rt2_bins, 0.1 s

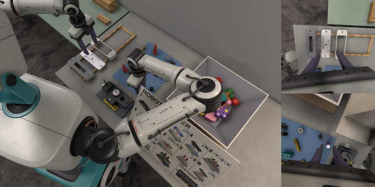R 387 -187 62, 0 0 -100, -99 14 1, 40. L 500 139 132, 0 0 -100, 98 -18 0, 70. Base. Camera 17 -390 900, 37 21 -90, 36 -93 -7

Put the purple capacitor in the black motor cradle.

0 128 128 125 128 128 128 175 128 128 128 128 128 128 116 128 128 128
